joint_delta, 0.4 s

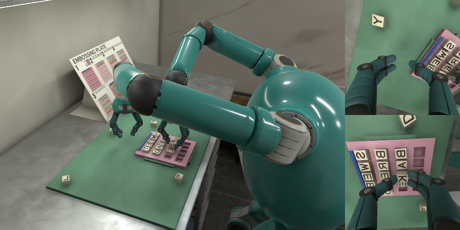R joints 130 33 -95 104 108 -69 -88, 385 57 61, -2 1 -100, -100 -1 2, 19, tips 0 -18 145, 12 18 146, -12 17 147. L joints 123 47 -98 83 -71 77 -98, 557 89 74, 0 0 -100, -90 -43 0, 27, tips 0 23 145, 12 -21 146, -12 -22 147. Torso joints 420. Base. Camera 160 813 635, 25 -82 -51, -94 -33 6

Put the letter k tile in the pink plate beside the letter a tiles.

R490488484495489516499485t500511496i500493498m500490497 L498498499498500499499499t500500500i500500500m500500500 T501 B500500500
